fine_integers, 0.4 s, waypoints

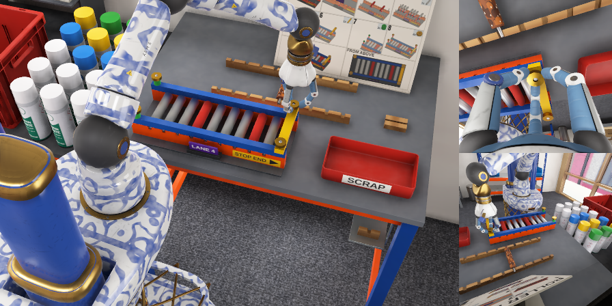R 492 -294 102, 0 1 -100, -65 -76 -1, 24, tips 0 -20 146, 16 10 146, -18 10 146. Base. Camera -529 -518 1077, 61 25 -75, 36 -93 -1
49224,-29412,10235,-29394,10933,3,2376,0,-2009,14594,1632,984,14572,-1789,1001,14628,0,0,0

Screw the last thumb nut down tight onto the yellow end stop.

49272,-29392,10137,-21092,23253,83,875,0,-1270,14280,723,365,14067,-697,474,14027,0,1,0
